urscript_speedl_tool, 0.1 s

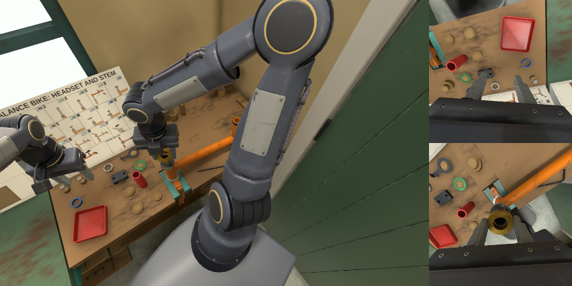R -152 543 314, 0 100 0, 100 0 8, 46. L -391 552 239, 0 100 0, -96 0 -29, 52. Base. Camera 1513, 0 84 55, 100 0 0

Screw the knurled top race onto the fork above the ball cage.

speedl(in_tool([-0.005, -0.001, 0.020, 0.00, 0.00, 0.00]), a=5) # right
rq_move(171) # right
speedl(in_tool([0.000, 0.000, 0.000, 0.00, 0.00, 0.00]), a=5) # left
rq_move(135) # left
set_base([0.000, 0.000, 0.00])
